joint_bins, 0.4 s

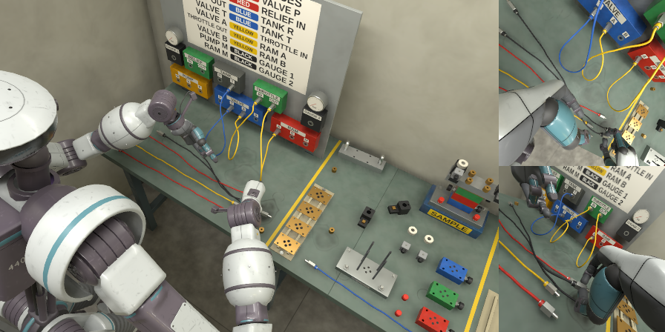R joints 11 53 -13 130 26 -52 31, 555 -272 861, 22 8 -97, 94 24 23, 2, tips 24 41 133, 27 71 136, 9 56 79. L joints 49 22 -36 118 55 -94 125, 574 -86 968, -16 -90 -40, -39 -32 86, 17, tips 21 -32 153, 23 -86 156, 8 -54 93. Torso joints 501. Base. Camera -68 -651 2067, 50 32 -80, 56 -83 2

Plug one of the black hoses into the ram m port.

122 127 129 142 121 160 119 0 128 128 128 128 128 128 128 128 128 128 124 124 126 123 129 130 36 128 128 128 128 128 128 128 128 128 128 128 128 128
